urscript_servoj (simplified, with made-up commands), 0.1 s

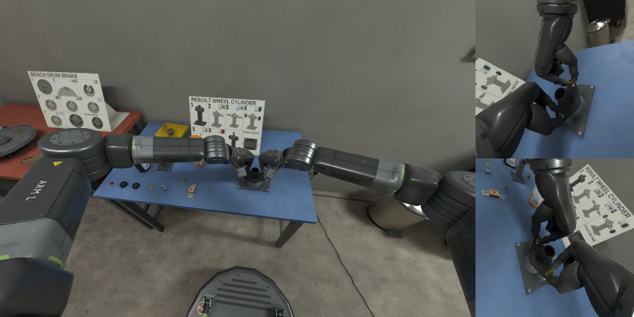R joints 84 34 -93 98 56 -47 32, 540 -49 75, 0 0 -100, 74 67 0, 2, tips 16 32 124, 17 53 126, 6 45 63, -10 43 55, -22 42 51. L joints 92 32 -104 98 56 -39 39, 540 34 75, 2 -3 -100, -73 68 -3, 2, tips 15 -32 124, 16 -53 126, 6 -45 63, -10 -42 56, -22 -42 51. Torso joints 179. Base. Head 7 40. Camera 162 10 611, 63 9 -77, 12 -99 -2
right: servoj([1.4605, 0.6005, -1.6189, 1.7124, 0.9824, -0.8231, 0.5531])
right: rq_move(250)
right: set_thumb([0.016, 0.032, 0.124])
right: set_index([0.017, 0.053, 0.126])
right: set_middle([0.006, 0.045, 0.063])
right: set_ring([-0.010, 0.043, 0.055])
right: set_little([-0.022, 0.042, 0.051])
left: servoj([1.5979, 0.5638, -1.8164, 1.7060, 0.9842, -0.6771, 0.6784])
left: rq_move(250)
left: set_thumb([0.015, -0.032, 0.124])
left: set_index([0.016, -0.053, 0.126])
left: set_middle([0.006, -0.045, 0.063])
left: set_ring([-0.010, -0.042, 0.056])
left: set_little([-0.022, -0.042, 0.051])
set_torso([0.179])
set_base([0.000, 0.000, 0.0000])
set_head([0.1185, 0.7063])

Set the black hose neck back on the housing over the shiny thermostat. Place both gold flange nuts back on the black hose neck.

right: servoj([1.4477, 0.5943, -1.6214, 1.7003, 0.9708, -0.8127, 0.5533])
right: rq_move(255)
right: set_thumb([0.018, 0.044, 0.120])
right: set_index([0.018, 0.042, 0.121])
right: set_ring([-0.010, 0.043, 0.056])
right: set_little([-0.021, 0.041, 0.051])
left: servoj([1.5832, 0.5609, -1.8165, 1.6952, 0.9707, -0.6668, 0.6795])
left: rq_move(255)
left: set_thumb([0.017, -0.044, 0.121])
left: set_index([0.018, -0.040, 0.121])
set_base([0.000, 0.000, -0.0002])
set_head([0.1159, 0.7071])
